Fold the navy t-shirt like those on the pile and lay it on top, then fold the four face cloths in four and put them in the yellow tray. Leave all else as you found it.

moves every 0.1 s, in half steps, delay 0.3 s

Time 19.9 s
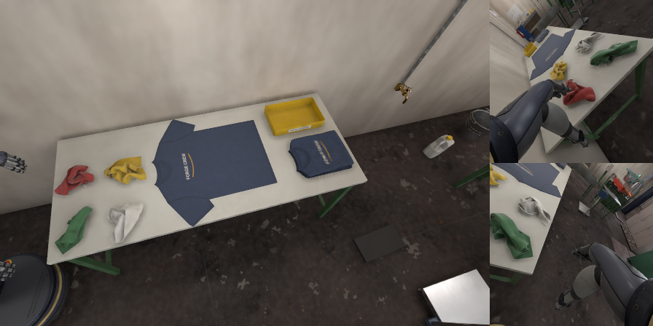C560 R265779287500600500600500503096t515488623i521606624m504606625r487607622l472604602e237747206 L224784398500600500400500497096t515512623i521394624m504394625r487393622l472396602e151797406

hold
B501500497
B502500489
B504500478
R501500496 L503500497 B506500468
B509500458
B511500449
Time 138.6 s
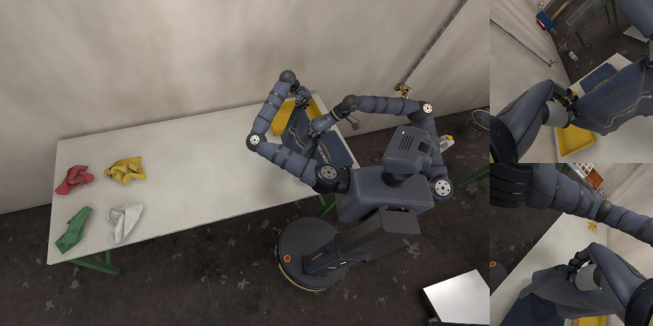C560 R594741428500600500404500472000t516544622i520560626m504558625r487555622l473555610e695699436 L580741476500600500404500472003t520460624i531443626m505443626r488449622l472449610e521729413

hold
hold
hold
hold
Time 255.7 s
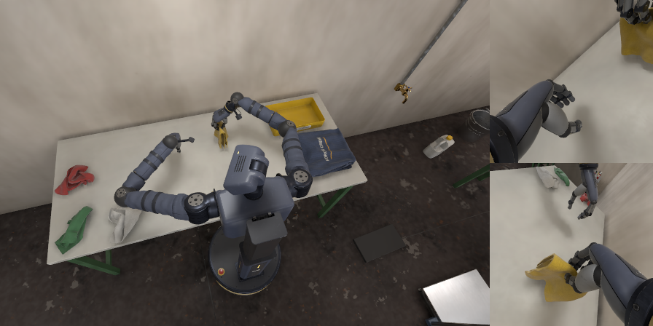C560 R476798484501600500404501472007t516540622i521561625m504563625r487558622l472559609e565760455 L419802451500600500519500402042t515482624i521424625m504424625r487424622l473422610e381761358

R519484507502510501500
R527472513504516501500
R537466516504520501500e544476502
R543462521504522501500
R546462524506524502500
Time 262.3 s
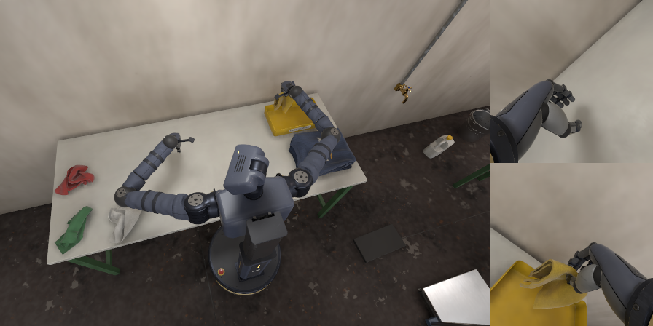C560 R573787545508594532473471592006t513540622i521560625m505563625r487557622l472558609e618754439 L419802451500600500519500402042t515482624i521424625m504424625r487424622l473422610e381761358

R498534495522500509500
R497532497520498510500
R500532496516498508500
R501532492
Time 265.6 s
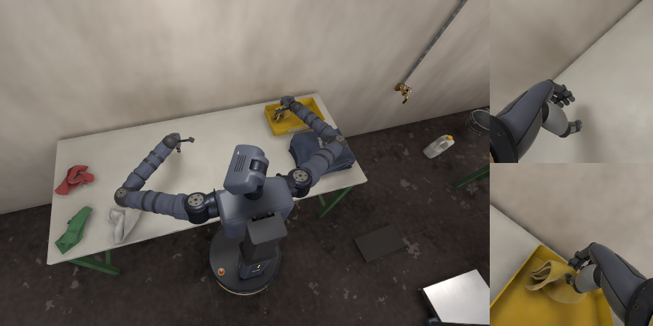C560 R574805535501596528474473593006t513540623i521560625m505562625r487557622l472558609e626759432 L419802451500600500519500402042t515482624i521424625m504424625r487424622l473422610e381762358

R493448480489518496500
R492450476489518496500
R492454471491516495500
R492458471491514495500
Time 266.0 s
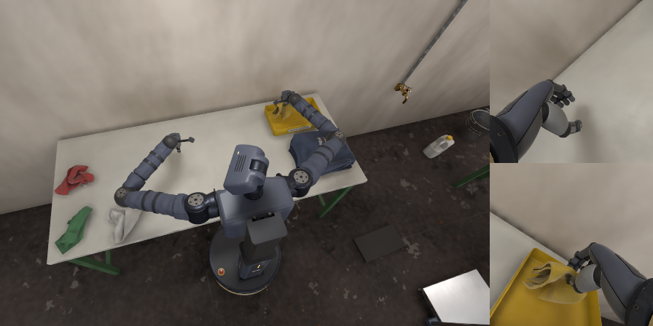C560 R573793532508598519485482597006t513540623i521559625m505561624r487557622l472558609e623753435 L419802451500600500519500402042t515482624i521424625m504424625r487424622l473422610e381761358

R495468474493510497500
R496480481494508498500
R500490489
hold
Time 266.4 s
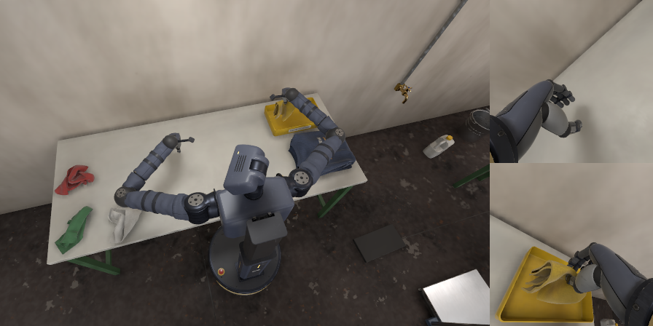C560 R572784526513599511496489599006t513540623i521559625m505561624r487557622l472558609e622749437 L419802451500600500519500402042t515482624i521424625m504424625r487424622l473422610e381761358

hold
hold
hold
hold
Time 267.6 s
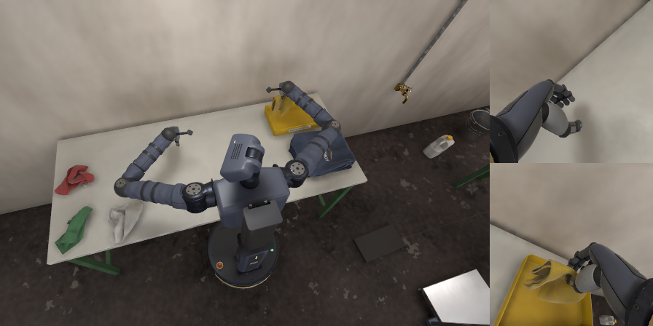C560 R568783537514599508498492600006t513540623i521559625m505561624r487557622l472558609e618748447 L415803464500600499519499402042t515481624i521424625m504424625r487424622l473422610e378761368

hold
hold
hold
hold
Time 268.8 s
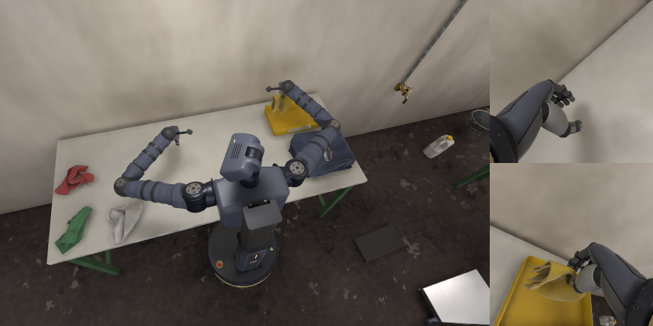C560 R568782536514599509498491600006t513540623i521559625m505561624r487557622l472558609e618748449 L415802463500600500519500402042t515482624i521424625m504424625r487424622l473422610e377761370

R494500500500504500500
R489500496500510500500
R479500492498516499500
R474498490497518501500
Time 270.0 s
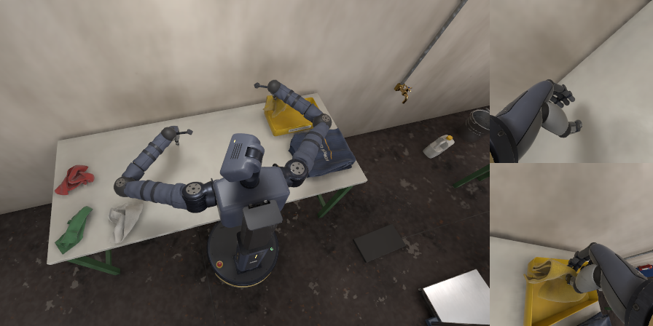C560 R557782532514599502530494595006t513540622i521559625m505561624r487557622l472558609e607747456 L415802463500600500519500402042t515482624i521424625m504424625r487424622l473422610e377761370

R474502490497524501500
R474502490498526499500e463490514
R475502493498526499500e463492512
R477500493497526501500
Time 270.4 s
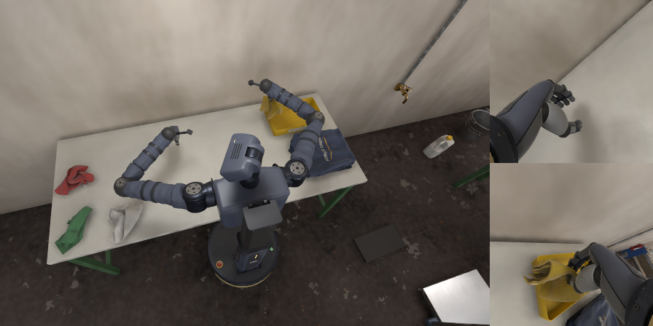C560 R551782529513599498548496588005t512540622i521559625m505561624r487557622l472558609e599747460 L415802463500600500519500402042t515482624i521424625m504424625r487424622l473422610e377761370

R478502491497526501500
R478504491497524501500e462492511
R479504494497524501500e466480506
R479502494500526500500e464476505
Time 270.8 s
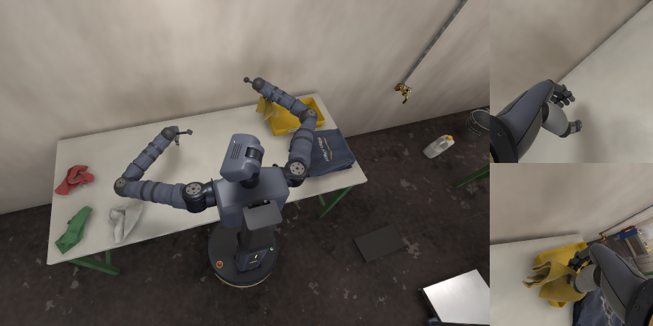C560 R546783527512599494564497577005t512540622i521559625m505561624r487557622l472558609e590746464 L415802463500600500519500402042t515482624i521424625m504424625r487424622l473422610e377762370

R479502494500526500500e461484507
R481504495497526501500e462484505
R482508495497526501500e460482504
R482512495497524501500e460486504
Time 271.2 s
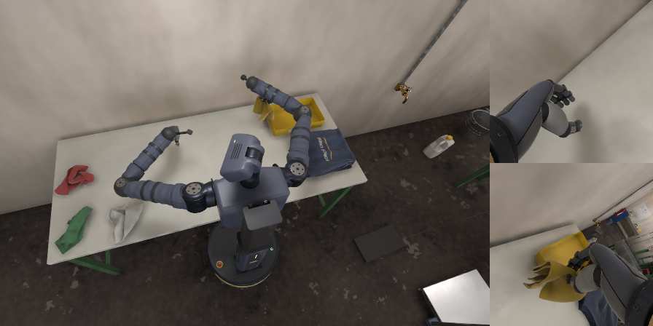C560 R541784526510599491578498563005t512540622i521559625m505561624r487557622l472558609e582743465 L415802463500600500519500402042t515482624i521424625m504424625r487424622l473422610e377762370

R483526494500524500500e464496504
R483540494500526500500e468504501
R484550496500524500500e468510501
R488550498500520500500e470510501
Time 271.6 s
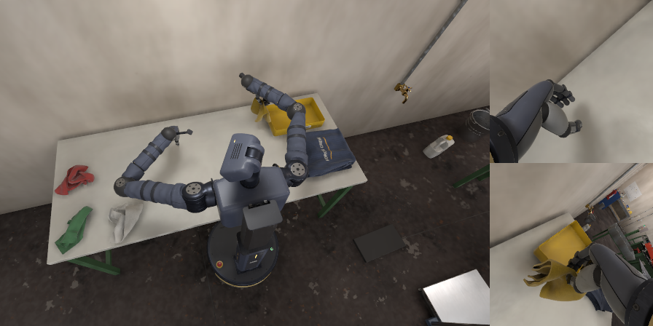C560 R536786525507599487588500547005t512540622i521559625m505561624r487557622l472558609e574739466 L415802463500600500519500402042t515482624i521424625m504424625r487424622l473422610e377761370

R493540497500516500500e476508502
R494528498500512500500e485510499
Re492502499
R499504497
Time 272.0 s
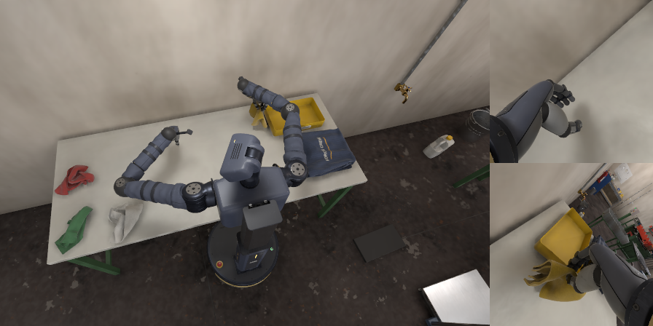C560 R533797524505599487595500531005t512540622i521559625m505561624r487557622l472558609e566741467 L415802463500600500519500402042t515482624i521424625m504424625r487424622l473422610e377762370

R500498500
hold
hold
hold
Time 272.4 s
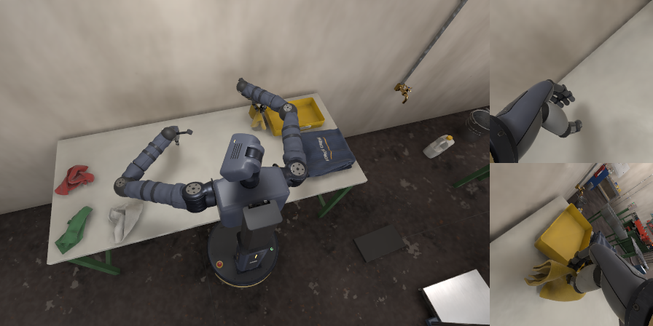C560 R533800523504599487596500528005t512540622i521559625m505561624r487557622l472558609e564742467 L415802463500600500519500402042t515482624i521424625m504424625r487424622l473422610e377761370

hold
hold
hold
hold
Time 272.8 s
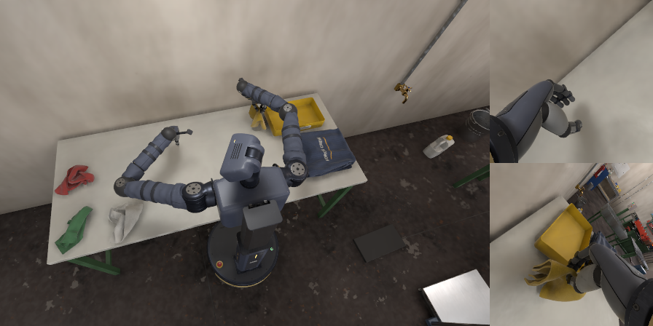C560 R533800523504599487596500528005t512540622i521559625m505561624r487557622l472558609e564742467 L415802463500600500519500402042t515482624i521424625m504424625r487424622l473422610e377761370

hold
hold
R506500500
R514500503
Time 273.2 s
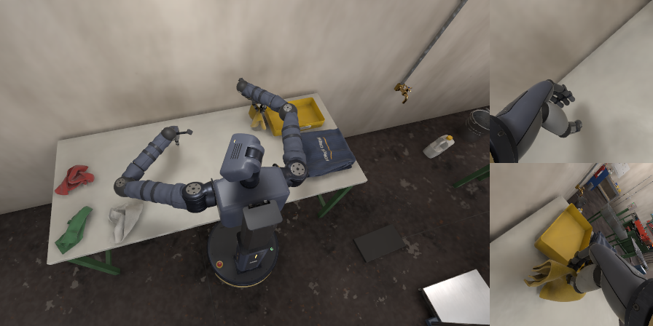C560 R533800523504599487596500528005t512540622i521559625m505561624r487557622l472558609e564742467 L415802463500600500519500402042t515482624i521424625m504424625r487424622l473422610e377761370

R521500506501500503500
R528500506
R534502506499502502500
R535504509499502502500
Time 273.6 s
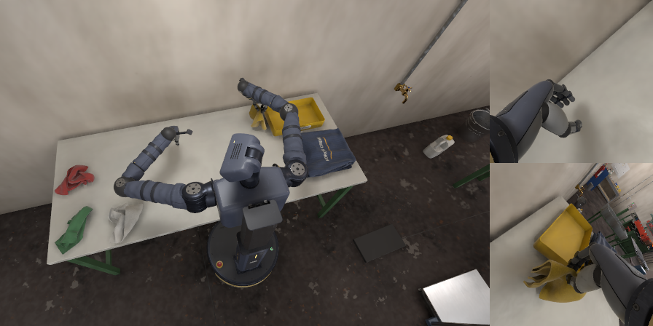C560 R535800524504599487596500528005t512540622i521559625m505561624r487557622l472558609e565742467 L415802463500600500519500402042t515482624i521424625m504424625r487424622l473422610e377761370

R535506509501500503500
R533506508501500503500
R533506508499500502500
R535506509499500502500
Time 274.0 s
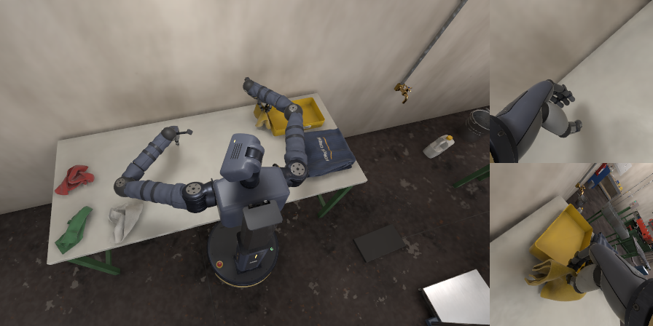C560 R542800526502599487596502528005t512540622i521559625m505561624r487557622l472558609e571742467 L415802463500600500519500402042t515482624i521424625m504424625r487424622l473422610e377761370

R533508508501500503500
R533508508501500503500
R533508508499500502500
R533510508499500502500
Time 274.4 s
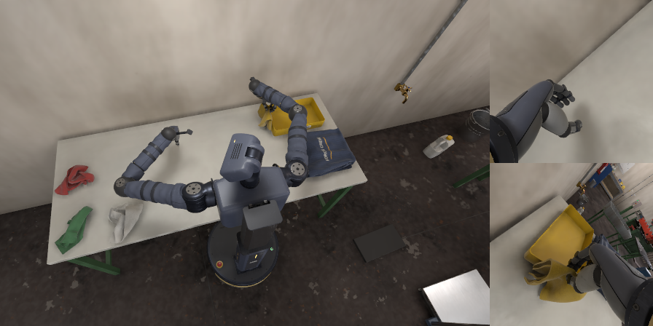C560 R549802528500599487596503528005t512540622i521559624m505561624r487557622l472558609e576743466 L415802463500600500519500402042t515482624i521424625m504424625r487424622l473422610e377761370

R531510508500502504500
R531510508e522498493
R531514508502500505500
R533514508502500505500
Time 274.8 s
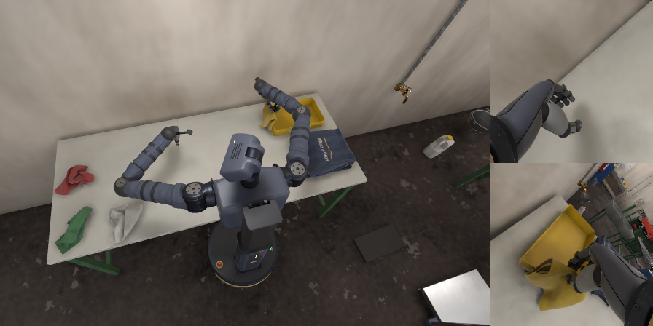C560 R556804530498599487596505528005t512540622i521559624m505561624r487557622l472558609e581744466 L415802463500600500519500402042t515482624i521424625m504424625r487424622l473422610e377761370

R531518508500500504500
R531520509500500504500
R529520507502500505500
R529518507502500505500
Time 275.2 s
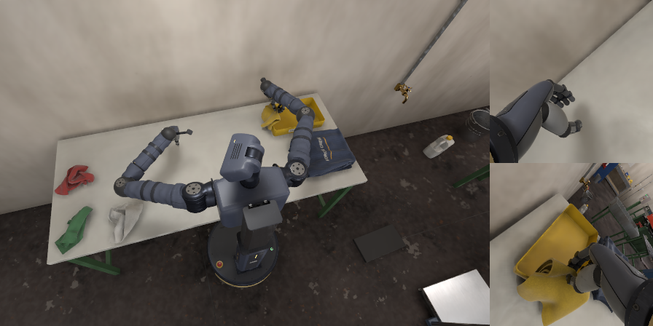C560 R563807532495599488596509527005t512540622i521559625m505561624r487557622l472558609e586745465 L415802463500600500519500402042t515482624i521424625m504424625r487424622l473422610e377761370

R529520507502500505500
R529522507502502505500
R529522509502502507500
R529520509500500506500
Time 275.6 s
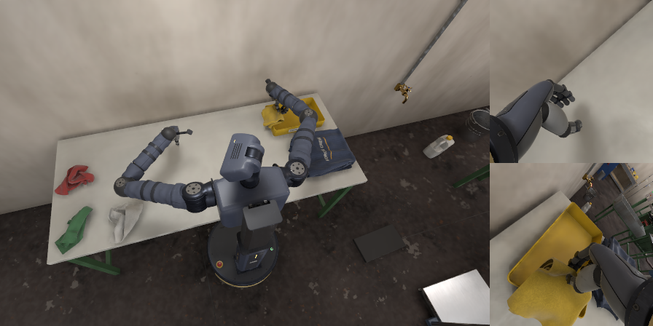C560 R569812533491599489595512528005t512540622i521559625m505561624r487557622l472558609e591747464 L415802463500600500519500402042t515482624i521424625m504424625r487424622l473422610e377761370

R526520505500500506500
R521518506502500507500t504512496
R518512505
R514508503501500503500
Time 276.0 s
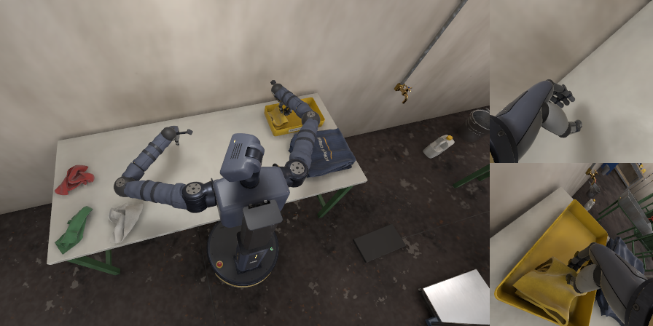C560 R576817535486598489595516527005t512540622i521559624m505561624r487557622l472558609e594750462 L415802463500600500519500402042t515482624i521424625m504424625r487424622l473422610e377761370

R506504502i500493498r500499500
hold
Ri499492498
hold
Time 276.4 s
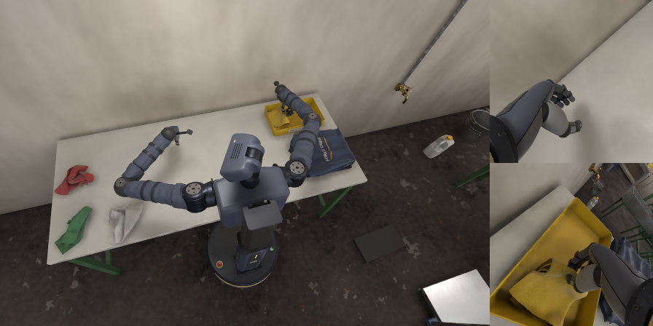C560 R579819536483598490594519527005t512540623i521559624m505561624r487557622l472558609e597751461 L415802463500600500519500402042t515482624i521424625m504424625r487424622l473422610e377761370

R500500500l500499500
R503504499m500496499
R506508500499500502500
R510512502t504513495r500499500
R514516503500502504500
R516520502i500492497e506500496
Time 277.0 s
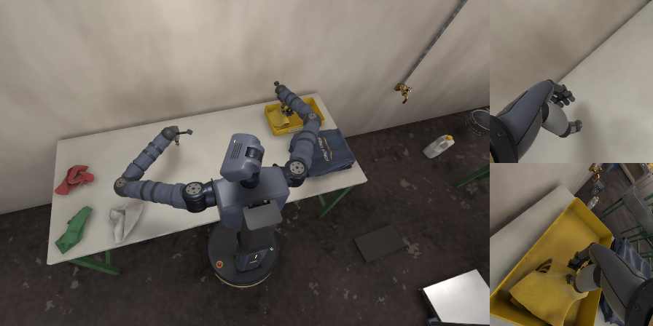C560 R579820536483598490594519528005t512540623i521558625m505561624r487556622l472558609e597752461 L415802463500600500519500402042t515482624i521424625m504424625r487424622l473422610e377761370

R518520503500500504500e505502498
R518518505502500505500
R518520505502502505500
R518522503500502504500
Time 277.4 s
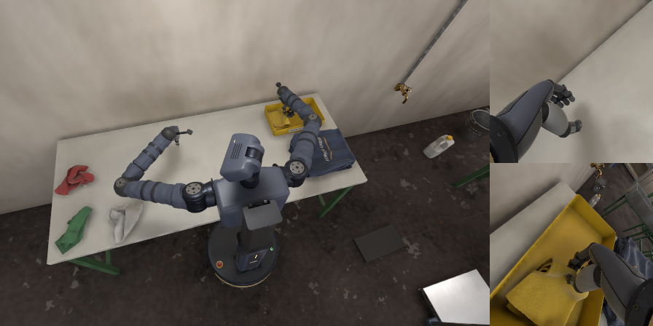C560 R582823537481598490594521527005t512540623i521558625m505560624r487555622l472557609e597753461 L415802463500600500519500402042t515482624i521424625m504424625r487424622l473422610e377761370

R518520505500500504500
R516518504500500504500
R514516503
R512512502501500503500
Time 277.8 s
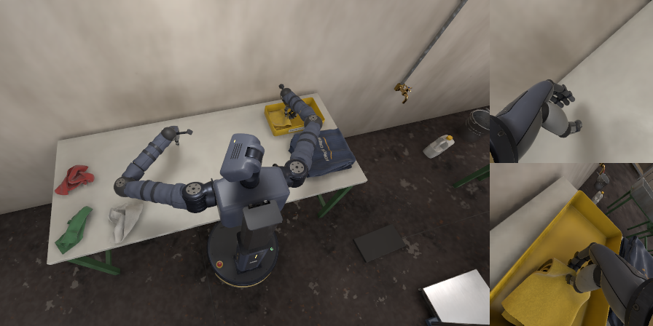C560 R585828538477597491593525526005t512539623i521558625m505560624r487555622l472557609e599755460 L415802463500600500519500402042t515482624i521424625m504424625r487424622l473422610e377761370

R507510503501500503500
R506506502
hold
hold
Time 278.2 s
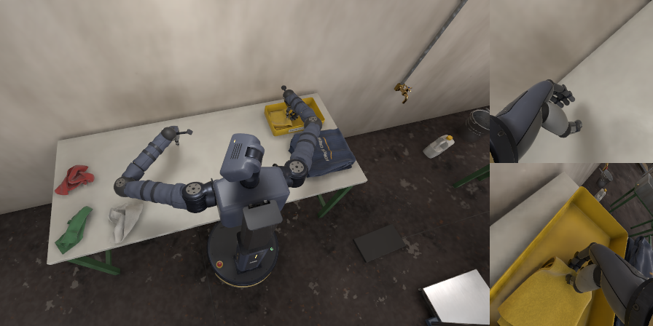C560 R588831538474596491592527527005t512540623i521558625m505560624r487555622l472557609e599757460 L415802463500600500519500402042t515482624i521424625m504424625r487424622l473422610e377761370

R503498499501500498500t504512496i499493498
R506496500501500496500t504510496i499494498m500497499
R507496503502500494500t503506498i499496499m500499500r500502500l500502500
R506496502502500494500t503497500i500501500m500501500r500506500l500506500
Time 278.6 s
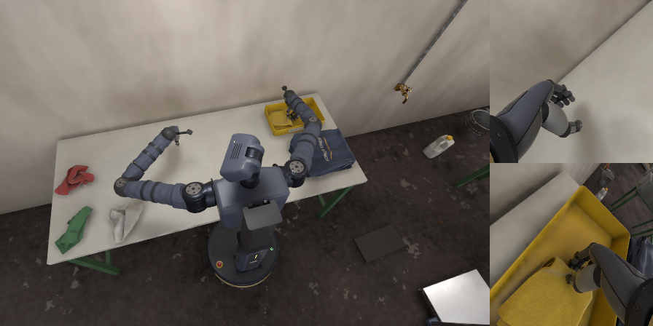C560 R589832539474596492592528527005t512539623i521558625m505560625r487555622l472557609e599758460 L415802463500600500519500402042t515482624i521424625m504424625r487424622l473422610e377761370

R504498501502500494500t503489501i500508500m499506500r501507499l500510500
R506498500502500494500t503492501i500505500m499503500r500507499l500507500
R506496500502500494500t502485501i500512500m500510500r500511500l500510500
R506496502502500494500t500494500i500504500m500503500r500506500l501504500
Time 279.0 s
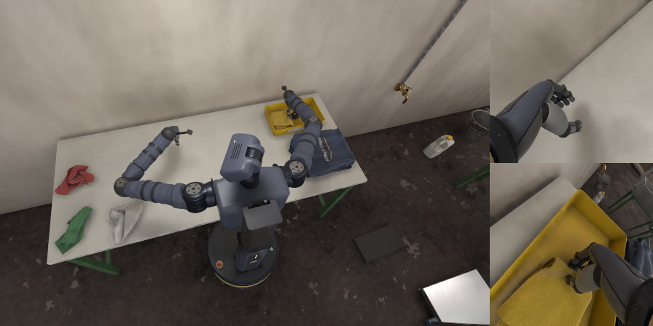C560 R590831539477597493593524527009t513537623i521560625m504561625r487559622l472561609e599757460 L415802463500600500519500402042t515482624i521424625m504424625r487424622l473422610e377761370

R506496502502500494500t500489500i500510500m500510500r500511500l501510500
R504498501502500494500i500506500
Rl500506500
R500498500
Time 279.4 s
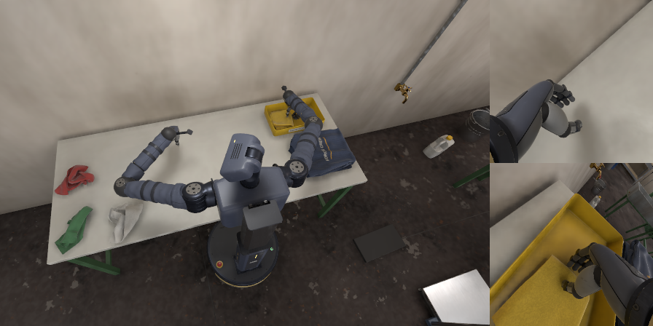C560 R592831540482598495594519527030t516524624i521569625m504569625r488569621l472571609e600757460 L415802463500600500519500402042t515482624i521424625m504424625r487424622l473422610e377761370

hold
hold
R500488500501500498500
R500474500501498496500
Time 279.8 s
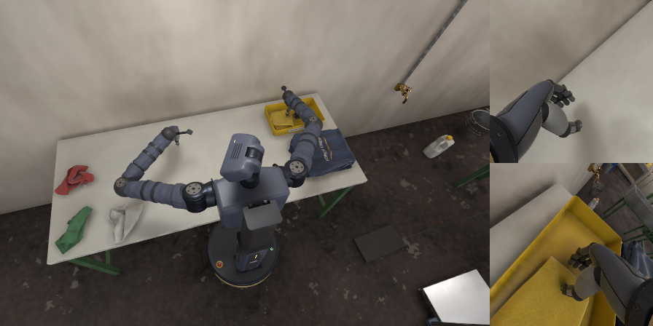C560 R592830540484599495595517528042t515518624i521575625m504575625r488576621l473577609e600757460 L415802463500600500519500402042t515482624i521424625m504424625r487424622l473422610e377761370

R498460499502496494500
R499450497503494493500
R498444499504490491500
R498444499504486491500i500501500m500501500r500501500l500501500e514466492 Le500498500
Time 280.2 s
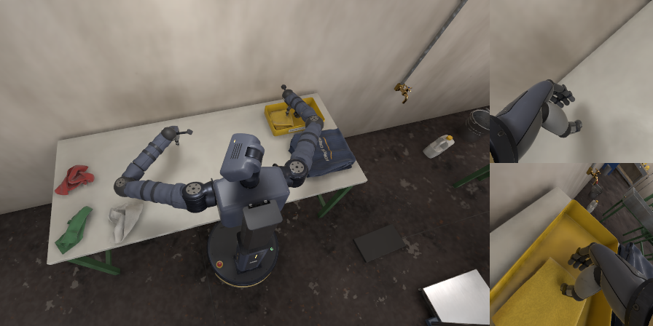C560 R592826540485599496595515529043t515518624i521575625m504575625r488576621l473577609e600755460 L415802463500600500519500402042t515482624i521424625m504424625r487424622l473422610e377761370

R497444497502480494500
R494446493501472496500t500499500i500501500m500501500r500501500l500502500
R491448490501470496500i500501500r500501500
R490450488501470496500t500498500i500502500m500501500r500502500l500502500
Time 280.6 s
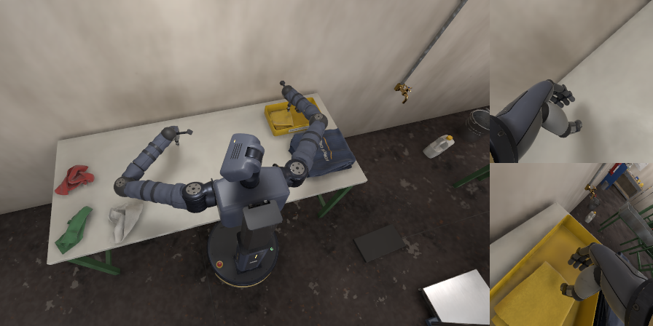C560 R592814540492600498592508537043t515518624i521576625m504576625r488576621l473578609e604749458 L415802463500600500519500402042t515482624i521424625m504424625r487424622l473422610e377761370

R486452486503470497500i500501500
R483454483503470497500i500501500m500502500
R482456480501470496500t500499500i500501500l500501500
R481460478501470498500t500499500r500501500
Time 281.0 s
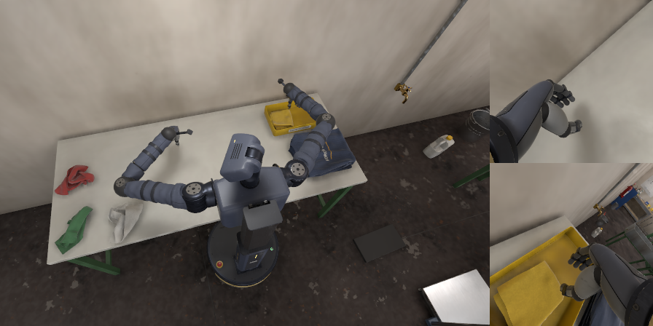C560 R590803537496600498582505557046t515517624i521577625m504577625r487578621l473580609e610744454 L415802463500600500519500402042t515482624i521424625m504424625r487424622l473422610e377761370

R481466478501472498500i500501500l500501500e523484479
R482470480503476499500t500499500i500501500m500501500r500501500l500501500
R485478484503480499500
R490486488501486498500
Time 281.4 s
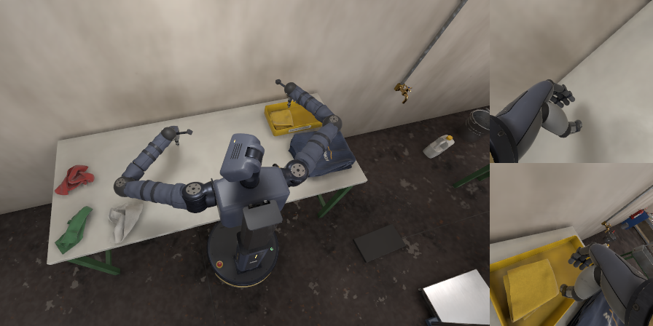C560 R586794533498600499567502575048t515516624i521578625m504579625r487579621l472581609e617741449 L415802463500600500519500402042t515482624i521424625m504424625r487424622l473422610e377761370

R494494493
hold
hold
hold
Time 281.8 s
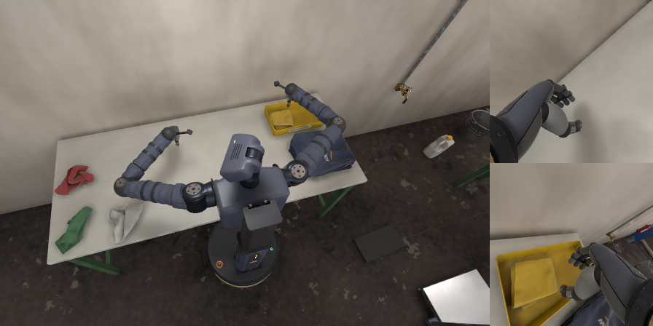C560 R583790530500600500556500583049t515515624i521579625m504579625r487579621l472582609e620739446 L415802463500600500519500402042t515482624i521424625m504424625r487424622l473422610e377761370

R495498496500496500500 L486498491500502500500
R491498490500490500500 L472494479500504500500
R485494484500486500500 L455492466500508500500
R480494480500484500500 L444490455500510500500i500501500m500501500r500501500l500501500
R475494476500480500500 L434490447500512500500
